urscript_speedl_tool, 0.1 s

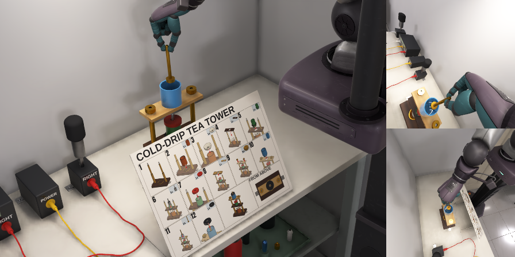R -103 748 1384, -2 100 1, -93 -2 36, 0, tips 15 36 125, 16 55 126, 6 44 64, -10 42 57, -21 41 52. Base. Camera 1170, -3 59 81, 100 5 0

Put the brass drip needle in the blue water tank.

speedl(in_tool([0.001, 0.003, 0.111, 0.00, 0.00, 0.00]), a=5)
rq_move(255)
set_thumb([0.000, 0.000, 0.000])
set_index([0.000, 0.000, 0.000])
set_middle([0.000, 0.000, 0.000])
set_ring([0.000, 0.000, 0.000])
set_little([0.000, 0.000, 0.000])
set_base([0.000, 0.000, 0.00])
